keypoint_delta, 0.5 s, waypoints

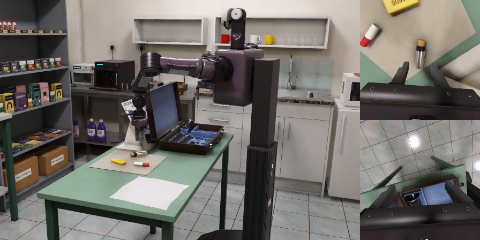R 183 438 2474, 0 100 0, 87 0 -50, 110. L -204 556 1865, 0 100 0, -47 0 88, 49. Base. Camera 650, 0 23 97, 100 -2 0

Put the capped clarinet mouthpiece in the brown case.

R500500500 L500556500498499500497499500 B500500500
